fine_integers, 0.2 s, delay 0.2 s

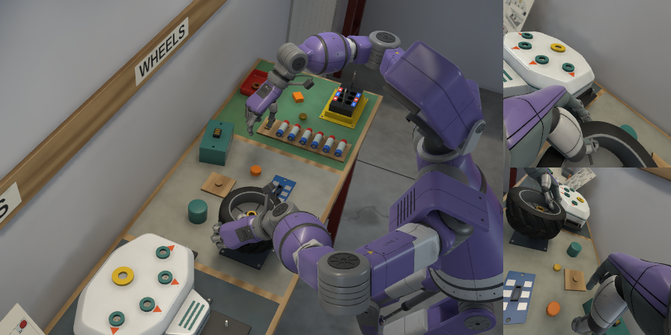R 519 -228 1022, -1 0 -100, 67 74 0, 33, tips 15 14 125, 15 79 125, 6 43 74, -10 40 66. L 536 122 989, 33 -67 -67, -76 -60 23, 23, tips 16 -29 123, 22 -64 125, 4 -69 125, -12 -68 121. Base. Camera 369 1076 2149, 9 -71 -70, -98 -19 7
51875,-22795,102161,-11325,-29234,19,3264,1511,1373,12461,1479,7932,12509,590,4342,7398,-985,4023,6606,53580,12223,98940,22685,-9576,8294,2295,1625,-2855,12348,2191,-6424,12511,433,-6875,12501,-1239,-6794,12054,0,0,0

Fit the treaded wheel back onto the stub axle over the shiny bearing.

51837,-22810,102182,-11328,-29236,17,3238,1520,1328,12462,1483,7867,12508,581,4351,7397,-983,4023,6615,53420,12329,98136,22660,-9512,8234,787,2776,-7780,9330,1953,-3121,10813,456,-4836,11528,-1199,-5979,11818,8,2,1
